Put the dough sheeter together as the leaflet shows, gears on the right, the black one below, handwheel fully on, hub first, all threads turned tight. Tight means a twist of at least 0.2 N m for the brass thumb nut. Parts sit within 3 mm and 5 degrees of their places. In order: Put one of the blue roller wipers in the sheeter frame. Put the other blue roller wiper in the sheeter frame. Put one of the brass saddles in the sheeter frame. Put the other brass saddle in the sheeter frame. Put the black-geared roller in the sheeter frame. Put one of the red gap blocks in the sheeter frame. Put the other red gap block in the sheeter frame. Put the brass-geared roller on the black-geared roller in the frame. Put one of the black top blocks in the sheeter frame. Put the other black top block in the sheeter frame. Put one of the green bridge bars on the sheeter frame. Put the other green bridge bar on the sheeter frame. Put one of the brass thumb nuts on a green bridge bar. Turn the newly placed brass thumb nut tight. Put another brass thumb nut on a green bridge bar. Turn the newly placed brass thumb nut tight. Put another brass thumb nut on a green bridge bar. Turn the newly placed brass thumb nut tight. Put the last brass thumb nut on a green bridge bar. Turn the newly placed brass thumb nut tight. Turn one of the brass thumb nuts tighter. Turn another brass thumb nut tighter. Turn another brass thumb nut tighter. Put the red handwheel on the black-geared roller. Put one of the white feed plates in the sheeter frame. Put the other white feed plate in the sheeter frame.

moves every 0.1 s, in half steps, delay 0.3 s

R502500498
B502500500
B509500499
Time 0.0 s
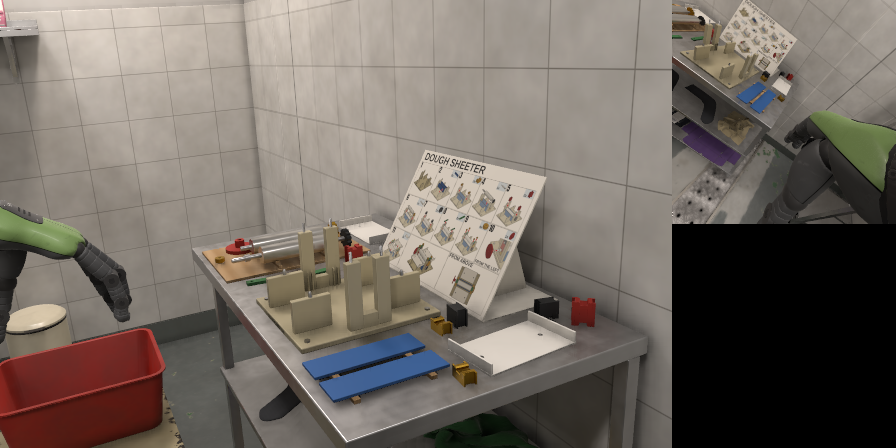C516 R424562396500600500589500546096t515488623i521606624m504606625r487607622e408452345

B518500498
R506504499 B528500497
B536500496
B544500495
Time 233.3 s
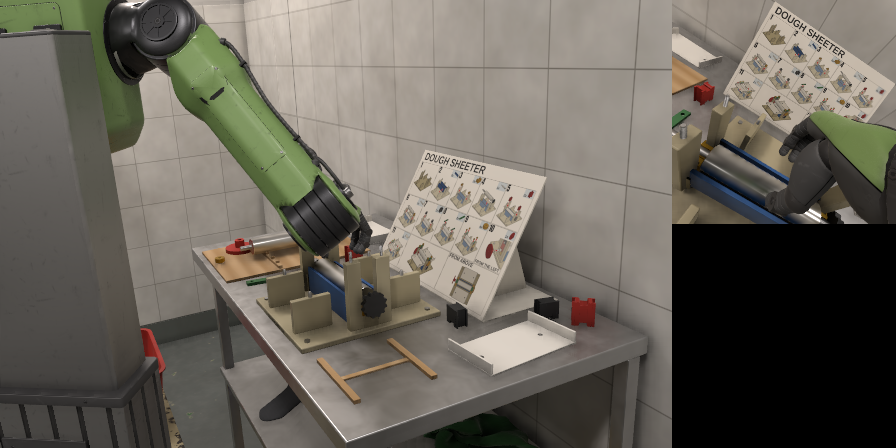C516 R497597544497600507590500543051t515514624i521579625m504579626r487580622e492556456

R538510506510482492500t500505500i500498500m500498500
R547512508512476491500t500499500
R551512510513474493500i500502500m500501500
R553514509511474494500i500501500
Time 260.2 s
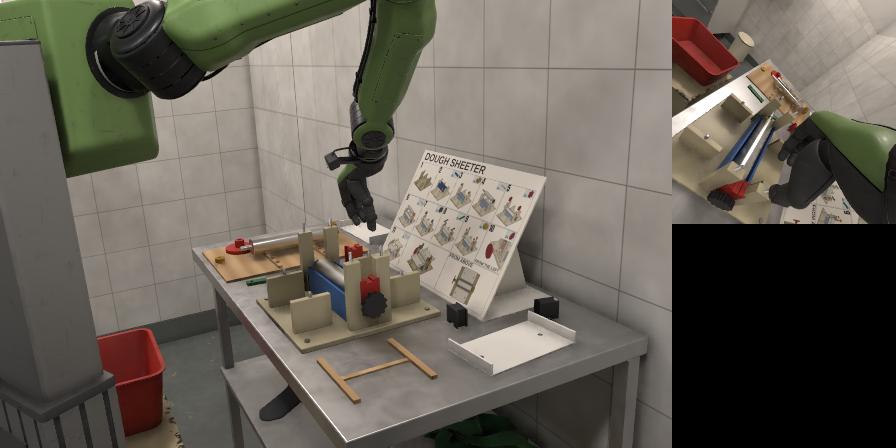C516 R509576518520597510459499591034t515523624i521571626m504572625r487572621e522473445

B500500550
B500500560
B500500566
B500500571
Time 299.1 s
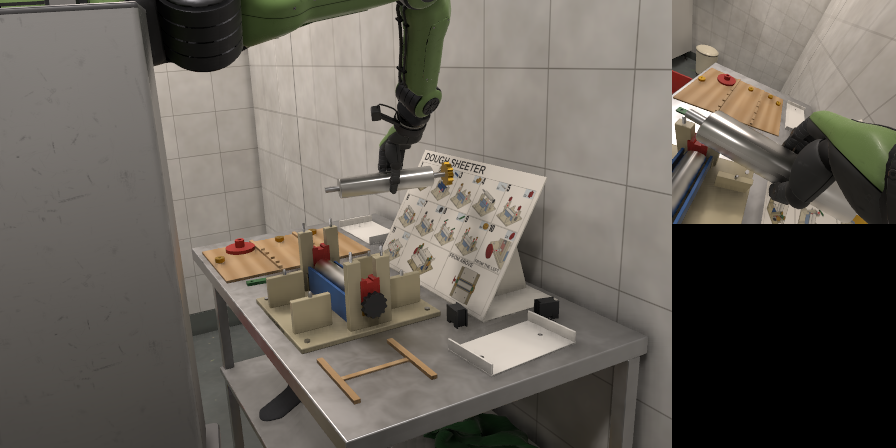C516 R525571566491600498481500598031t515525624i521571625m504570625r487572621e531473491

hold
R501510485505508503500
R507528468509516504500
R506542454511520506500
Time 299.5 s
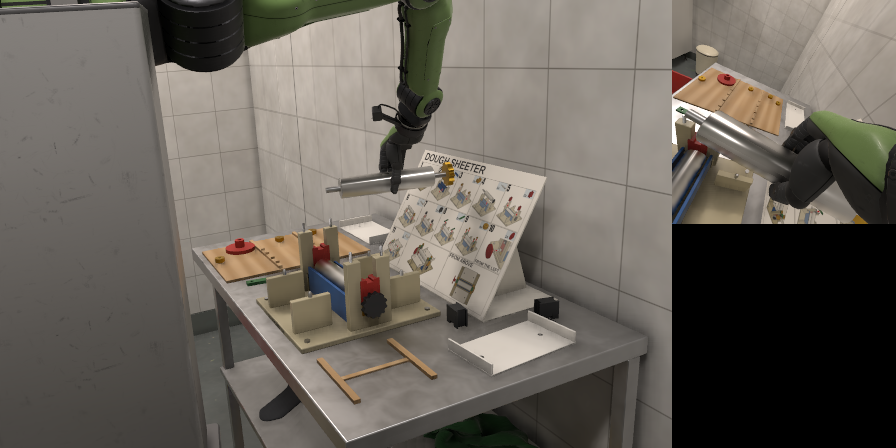C516 R525571565491600498481500598031t515525624i521571625m504570625r487572621e531473490

R502546453513522505500
R495546456513526503500
R489542459511526502500
R484536463506526501500
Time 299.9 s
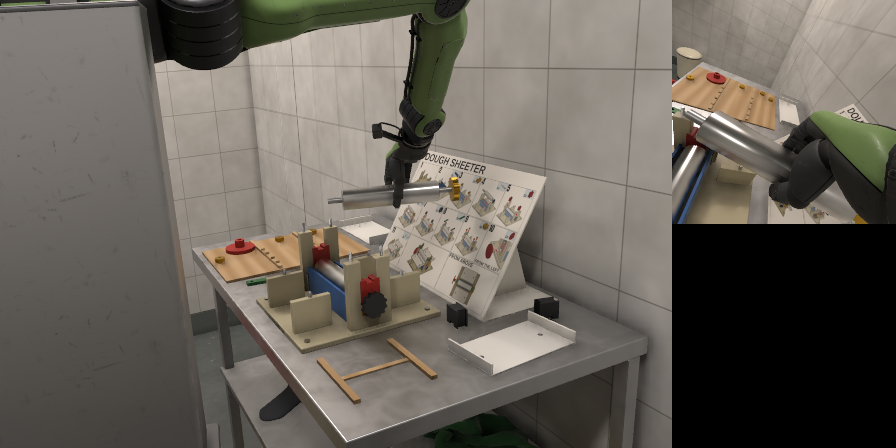C516 R527578558488599506493493599031t515525624i521571625m504570625r487572621e537479482

R480528465504526499500
R477520470503526497500
R476512472503524497500e503546465
R474506475503524497500e502544469
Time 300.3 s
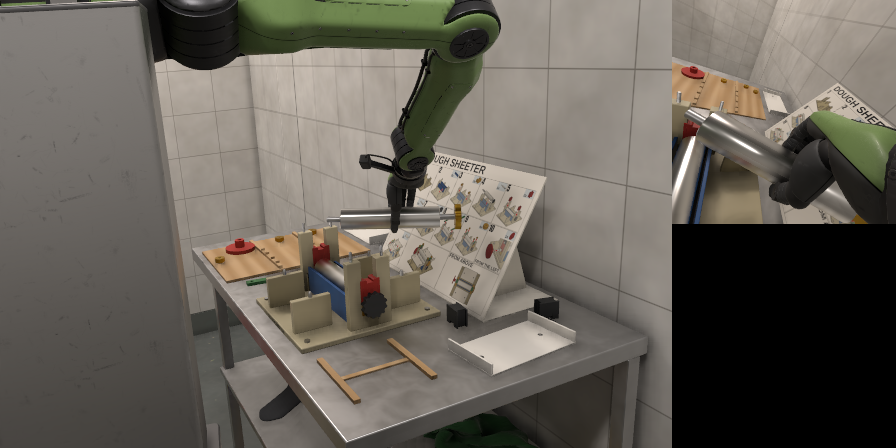C516 R525587549490598516513486598031t515525624i521571625m504570625r487572621e543493468

R473500477504526499500i499479493m501489496r499496500e498546470
R476494483504526499500e495552468
R481492486505526497500e489562468
R484492493505526497500e485570468
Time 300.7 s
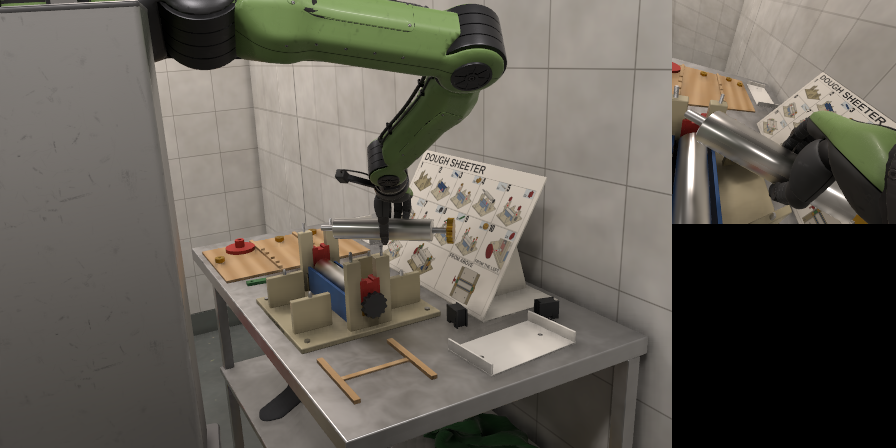C516 R520590542496598521534482592031t515525624i521571625m504570625r487572621e543505457

R485490499504528499500t503533488r501495499e479576476
R485484505504528499500e472578485
R480480510502526498500e466578495
R474472512500524500500
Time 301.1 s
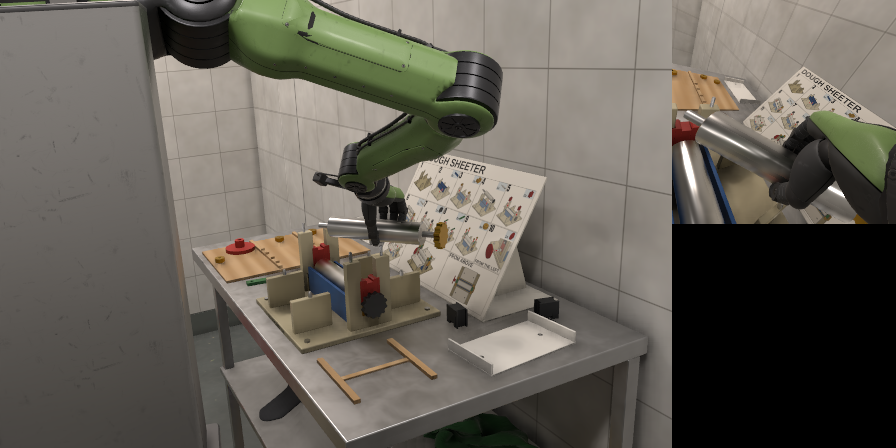C516 R517590540501597524549478584031t515524624i521570625m504570625r486571622e540516450

R471466510498524502500
R469466507497524503500
R466468503495522505500
R465472497494522509500
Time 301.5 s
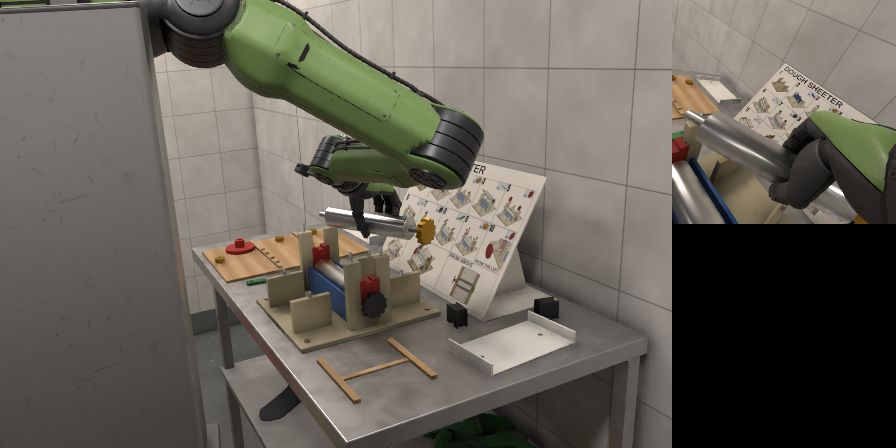C516 R513585542507597525565477572031t515524624i521570625m504570625r487570622e533533449

R466480493492524512500
R466492495491524514500
R469504498491522514500
R472512502491518514500
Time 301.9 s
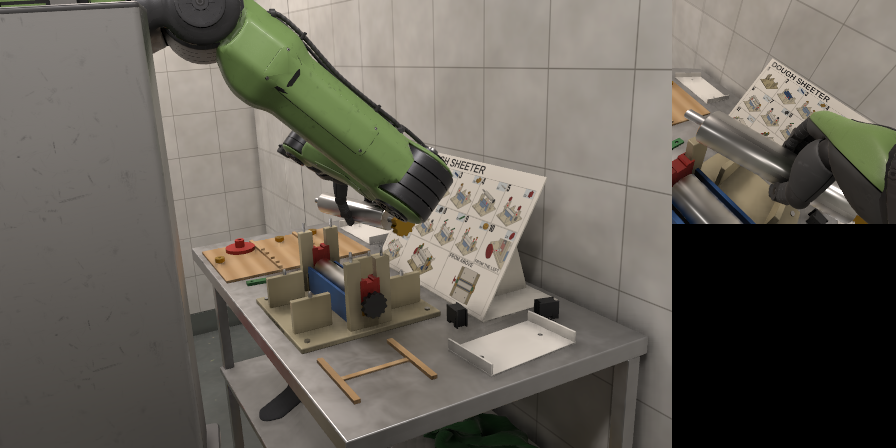C516 R506579542506598520578483560031t515524624i521570625m504570625r487570622e523545453

R474516503493514514500
R480514502494510511500
R486508501497508507500
R492500502499504504500
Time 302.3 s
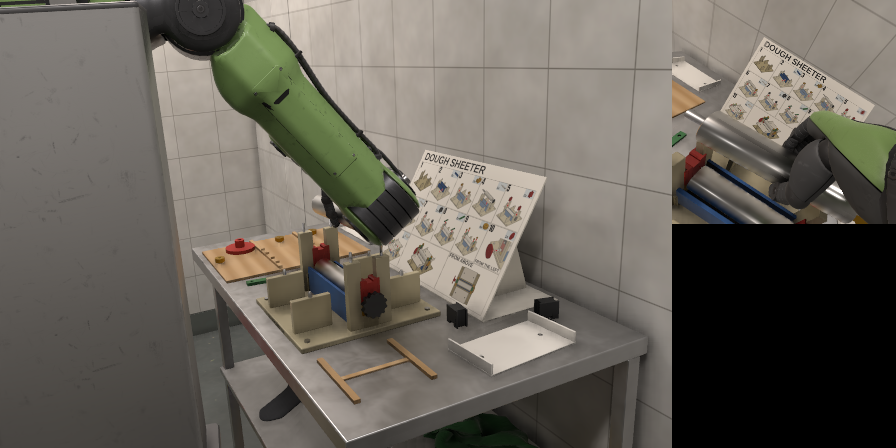C516 R500581541499599513588495547031t515524624i521570625m504570625r487570622e513554459

hold
hold
hold
hold
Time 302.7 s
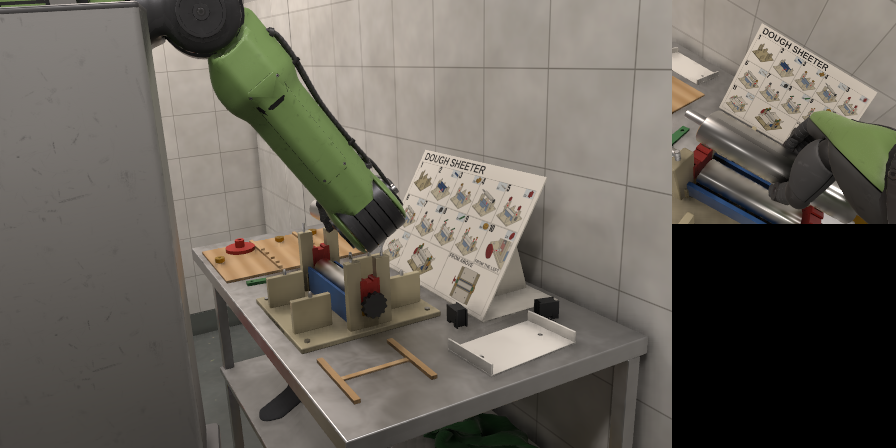C516 R498584542495599511590500543031t515524624i521570625m504570625r487570622e508556461

R498498500
R497500503
R497500503
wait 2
R498492500
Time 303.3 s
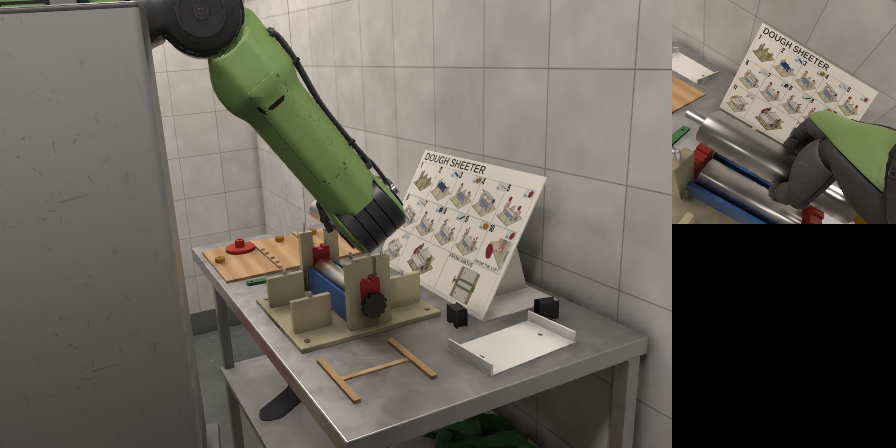C516 R498584542494599511590500543031t515524624i521570625m504570625r487570622e508557461

R500488498
hold
R498494500500500500500
hold
hold
